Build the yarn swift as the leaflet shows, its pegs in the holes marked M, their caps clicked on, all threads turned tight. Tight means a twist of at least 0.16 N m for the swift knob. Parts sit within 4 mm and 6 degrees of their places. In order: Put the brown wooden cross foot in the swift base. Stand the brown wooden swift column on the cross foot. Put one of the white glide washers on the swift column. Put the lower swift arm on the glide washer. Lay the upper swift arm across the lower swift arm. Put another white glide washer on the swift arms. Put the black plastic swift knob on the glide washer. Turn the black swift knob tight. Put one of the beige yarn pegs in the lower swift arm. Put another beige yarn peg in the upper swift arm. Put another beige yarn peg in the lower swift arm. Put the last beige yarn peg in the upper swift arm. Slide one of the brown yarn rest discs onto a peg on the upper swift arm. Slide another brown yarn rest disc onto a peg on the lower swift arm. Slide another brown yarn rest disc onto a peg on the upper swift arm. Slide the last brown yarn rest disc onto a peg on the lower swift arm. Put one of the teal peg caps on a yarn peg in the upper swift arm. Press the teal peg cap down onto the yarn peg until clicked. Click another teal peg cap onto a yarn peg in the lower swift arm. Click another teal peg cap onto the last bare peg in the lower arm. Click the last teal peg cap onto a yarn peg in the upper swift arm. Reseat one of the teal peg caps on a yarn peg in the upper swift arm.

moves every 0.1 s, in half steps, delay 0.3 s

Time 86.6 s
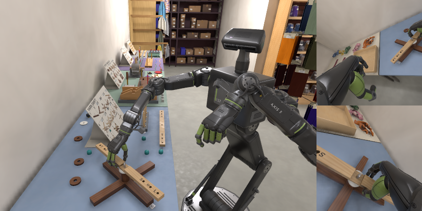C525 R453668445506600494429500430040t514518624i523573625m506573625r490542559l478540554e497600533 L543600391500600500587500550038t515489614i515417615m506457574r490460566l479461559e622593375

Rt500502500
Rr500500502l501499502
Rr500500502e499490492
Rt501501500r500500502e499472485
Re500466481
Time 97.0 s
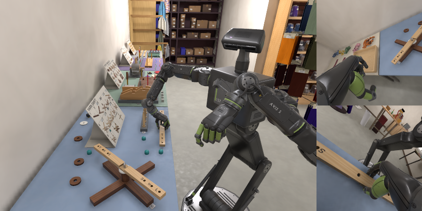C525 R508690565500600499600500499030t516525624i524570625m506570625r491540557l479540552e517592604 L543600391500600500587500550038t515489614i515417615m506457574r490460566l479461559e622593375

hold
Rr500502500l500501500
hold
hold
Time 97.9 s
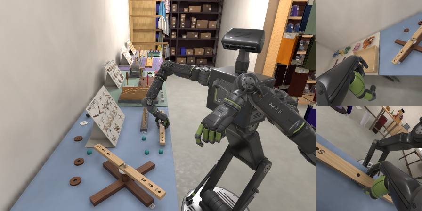C525 R507683565500600499600500499030t516525624i525569625m507570625r490543556l478542551e519590607 L543600391500600500587500550038t515489614i515417615m506457574r490460566l479461559e622593375

R501374496
R502378480
R500386464502496499500
R501414453503478501500
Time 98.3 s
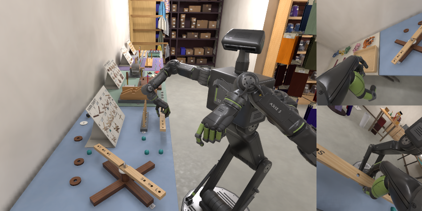C525 R507658565499600499600501499030t516525624i525569625m507570625r490543556l478542551e529590615 L543600391500600500587500550038t515489614i515417615m506457574r490460566l479461559e622593375

R501442447503458501500
R503462442504448499500
R503472440503446501500
R501484434503446501500
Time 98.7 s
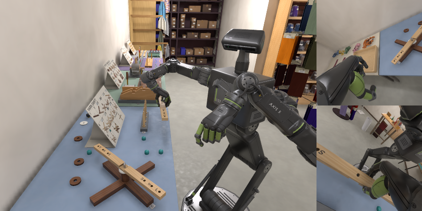C525 R507640555499600499599501514030t516525624i525569625m507570625r490543556l478542551e522586610 L543600391500600500587500550038t515489614i515417615m506457574r490460566l479461559e622593375

R501490430503444501500
R499494424503444501500e441470408
R498494420501446502500e449462401
R493496418501446502500e460446389
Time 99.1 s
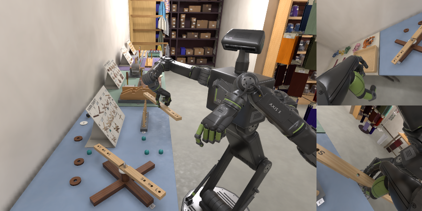C525 R506636541499600501585501553030t516525624i525569625m507570625r490543556l478542551e509580594 L543600391500600500587500550038t515489614i515417615m506457574r490460566l479461559e622593375

R489498417501446502500e470448383
R481496414501446502500e476474392
R476496411501444502500
R469496409501444502500
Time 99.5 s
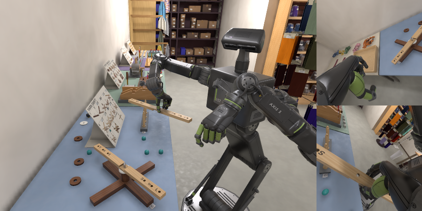C525 R504636523498600501556500583030t516525624i525569625m507570625r490543556l478542551e500570571 L543600391500600500587500550038t515489614i515417615m506457574r490460566l479461559e622593375

R461496405499446503500
R451496401497446503500
R442498399499446504500
R438496399499448504500
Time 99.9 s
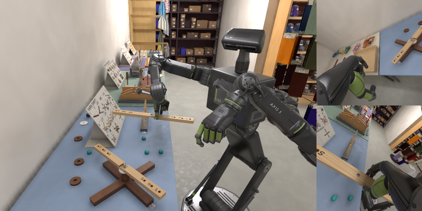C525 R497636503497600500518500598030t516525624i525569625m507569625r490543556l478542551e497569548 L543600391500600500587500550038t515489614i515417615m506457574r490460566l479461559e622593375

R438496399497448503500t505540483r500500499
R435496397497446503500e524502416
R434496400498446505500e527504419
R434496400498448505500e530512422
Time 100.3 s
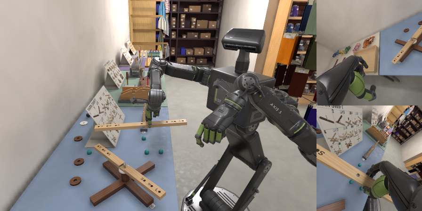C525 R484636480497600499479501598030t516525624i525569625m507569625r490543556l478542551e499571528 L543600391500600500587500550038t515489614i515417615m506457574r490460566l479461559e622593375

R437500403498448505500e532520426
R444516418498454505500e529530437
R455536437495464504500e520546453
R471560465497480503500e509568471
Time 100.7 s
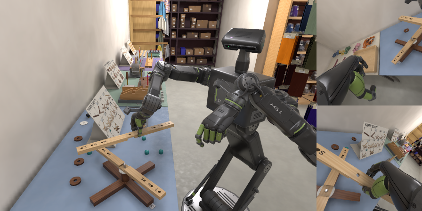C525 R471636458497600497443500582030t517525624i525569625m507569625r490543556l478542551e506573511 L543600391500600500587500550038t515489614i515417615m506457574r490460566l479461559e622593375

R485574488e501580485 Le497500499
R494568502e501570496 Le500502500
R498550505e503550501
R499522504
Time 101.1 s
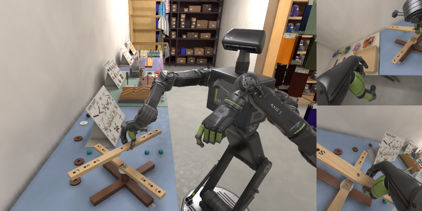C525 R464648448497600496429500571030t517525624i525569625m507569625r490543556l478542551e509586504 L543600391500600500587500550038t515489614i515417615m506457574r490460566l479461559e622593375

R501506504
hold
R501496504498500501500
hold
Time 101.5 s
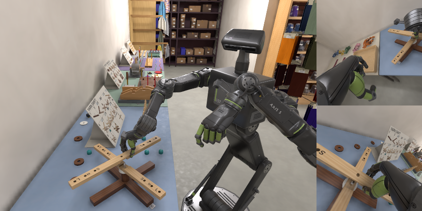C525 R464656448496600496430500571030t517525624i525569625m507569625r490543556l478542551e509592504 L543600391500600500587500550038t515489614i515417615m506457574r490460566l479461559e622593375

hold
hold
hold
R502496506
R500496506
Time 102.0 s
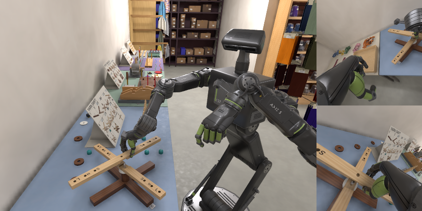C525 R464656448496600495430501571030t517525624i525569625m507569625r490543556l478542551e509592504 L543600391500600500587500550038t515489614i515417615m506457574r490460566l479461559e622593375

R500496506
hold
hold
hold
R511500496498494501500
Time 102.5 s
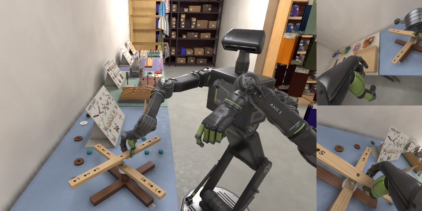C525 R464656448496600495430501571030t517525624i525569625m507569625r490543556l478542551e508592504 L543600391500600500587500550038t515489614i515417615m506457574r490460566l479461559e622593375

R521504488498490501500
R518510490
R509514497500496500500e506520494
R503510503
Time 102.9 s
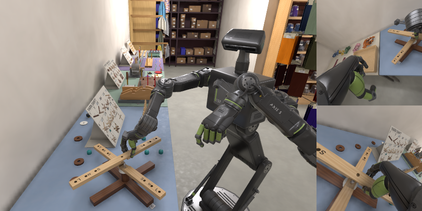C525 R466656447496600495427501568030t517525624i525569625m507569625r490543556l478542551e508592505 L543600391500600500587500550038t515489614i515417615m506457574r490460566l479461559e622593375

R501502504
hold
hold
hold
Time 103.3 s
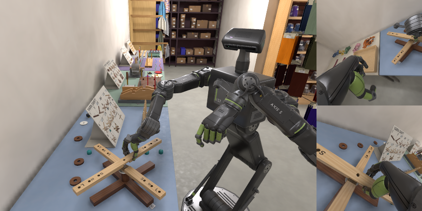C525 R467659446496600495426501567030t517525624i525569625m507569625r490543556l478542551e509595504 L543600391500600500587500550038t515489614i515417615m506457574r490460566l479461559e622593375

R503498503499500503500
R503502503
R501504504e502518495
R501506504e503522497
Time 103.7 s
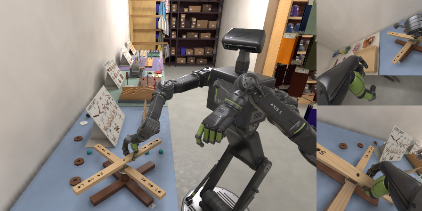C525 R467659446496600495426501567030t517525624i525569625m507569625r490543556l478542551e509595504 L543600391500600500587500550038t515489614i515417615m506457574r490460566l479461559e622593375

R501506504e504518499
R501506504e504514499
R501506502e506516494
R501506502
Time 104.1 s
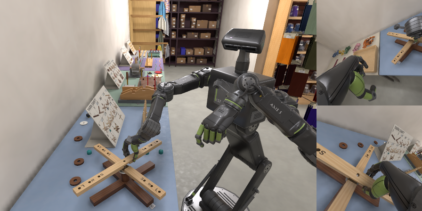C525 R467661446496600495426500567030t517525624i525569625m507569625r490543556l478542551e509598505 L543600391500600500587500550038t515489614i515417615m506457574r490460566l479461559e622593375

R501506504
R502506506
R501504504
R501502504
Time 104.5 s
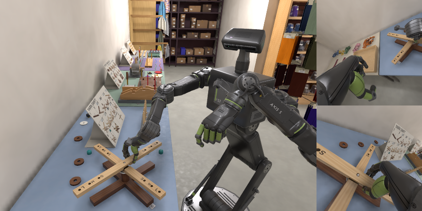C525 R467663446496600495426500567030t517525624i525569625m507569625r490543556l478542551e509600504 L543600391500600500587500550038t515489614i515417615m506457574r490460566l479461559e622593375

hold
hold
R501496502
hold
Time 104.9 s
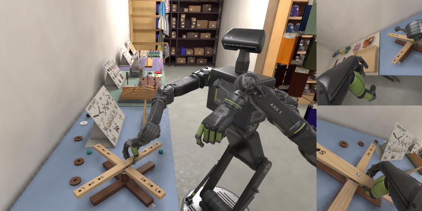C525 R467664446496600495426500567030t517525624i525569625m507569625r490543556l478542551e509601504 L543600391500600500587500550038t515489614i515417615m506457574r490460566l479461559e622593375

hold
R501498504500498500500t503537485i496480494m499482493
R501500502t502530490i497484496m499486495
R501500502500496500500t501521494i498488497m499490497
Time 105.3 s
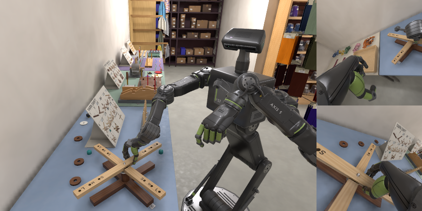C525 R467664446496600495426500567030t517525624i525569625m507569625r490543556l478542551e509601504 L543600391500600500587500550038t515489614i515417615m506457574r490460566l479461559e622593375

R503500503t500515496i499492498m499493498
R502500506t500512497i499493498m500495498
R502502506t499509498i499494499m500496499
R501500504500502500500t499508498i499495499m500497499
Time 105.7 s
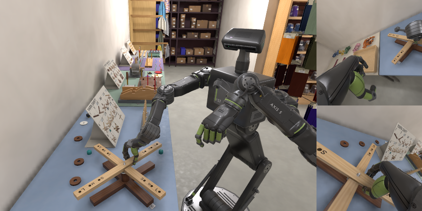C525 R467665446496600495424500565031t517524624i523570626m507569625r490543556l478542551e509601504 L543600391500600500587500550038t515489614i515417615m506457574r490460566l479461559e622593375

R501500504500504500500t499506499i500496499r500500501
R501500504t499506499i500497499m500498500l501499501
R501502504500502500500t499505499r500499502l501499502
R501502502t499505499r500499503l501499503
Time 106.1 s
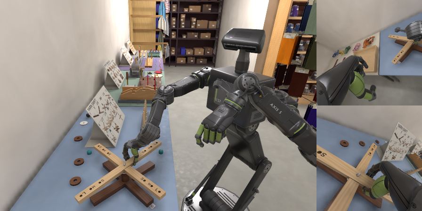C525 R467666446496600495425500566032t516523624i523570626m507570625r490543556l478542551e510602504 L543600391500600500587500550038t515489614i515417615m506457574r490460566l479461559e622593375

R503500501
R503500503498498501500t500504499m500498499r500499502l500499502
R501502504r500499502l500499502
Ri500498499
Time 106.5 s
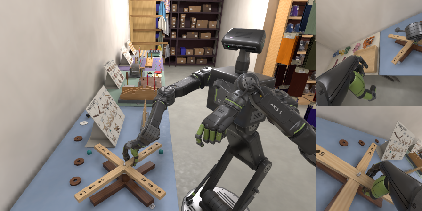C525 R467667446496600495426500567033t516523624i523570625m507570626r490542559l479541553e511602503 L543600391500600500587500550038t515489614i515417615m506457574r490460566l479461559e622593375

Ri500498500m500499500
Rr500500501
hold
Rt499503500i500498500
Rt500501500i500499500m500499500
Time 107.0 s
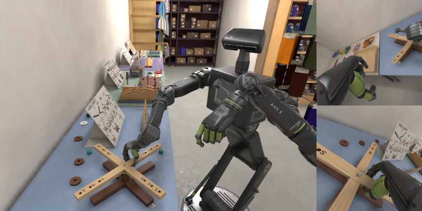C525 R467667446496600495425500566034t516522624i524571626m507570625r490541562l478540555e510602504 L543600391500600500587500550038t515489614i515417615m506457574r490460566l479461559e622593375

Rt500499500i500501500m500501500r500500499
Rt500497500i500503500m500503500
Rt500495500i500505500m500505500
Rt500496500
Rt500498500m500503500r500500502l500500502
hold
Rt499500500
Rr500500502l500500502
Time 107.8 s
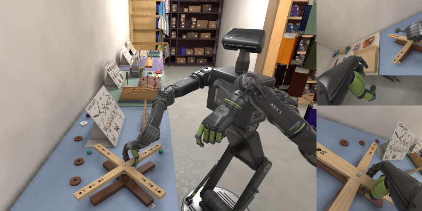C525 R467667446496600495425500566043t516517624i524576626m507575626r490541561l478540556e510603504 L543600391500600500587500550038t515489614i515417615m506457574r490460566l479461559e622593375

hold
Rr500500502
Rr500500502
R501492504l501499501
R501470504r500499501
R503444508500498500500
R506422530499494496500
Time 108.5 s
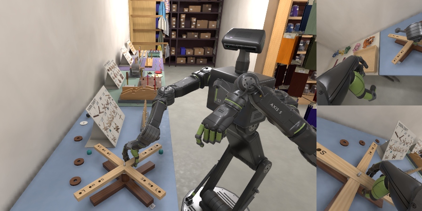C525 R467667446496600495425500566044t515517624i524576626m507576626r490541566l478540559e510602504 L543600391500600500587500550038t515489614i515417615m506457574r490460566l479461559e622593375

R507412559495490491500
R508416586494486487500
R510426602493482486500
R512430608492480484500
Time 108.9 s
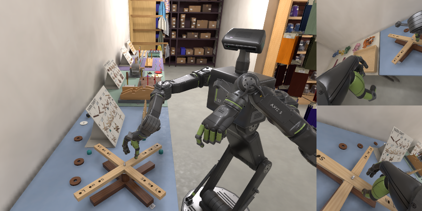C525 R468652451499600493423503563044t515517624i524576626m507576626r490540566l479539560e503594514 L543600390500600500587500550038t515489614i515417615m506457574r490460566l479461559e622593375

R513432606492482484500e480460625
R515432605492482482500e492460625
R515432605494480481500
R512432604494480483500
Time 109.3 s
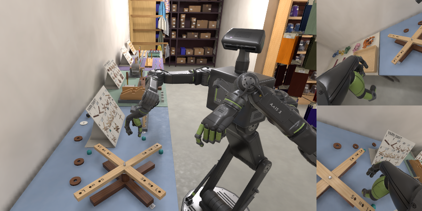C525 R470637473510599488416515552044t515517624i524576626m507576626r490540566l479539560e495585542 L543600391500600500587500550038t515489614i515417615m506457574r490460566l479461559e622593375

R512434602496482482500
R510440592497484484500
R510450579495484487500
R508462561496488489500
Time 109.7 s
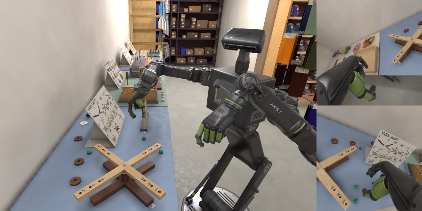C525 R474623494524596485412528539044t515517624i524576626m507576626r490540566l479539560e497580567 L543600391500600500587500550038t515489614i515417615m506457574r490460566l479461559e622593375

R506470542499492492500
R503484522501496496500
hold
hold
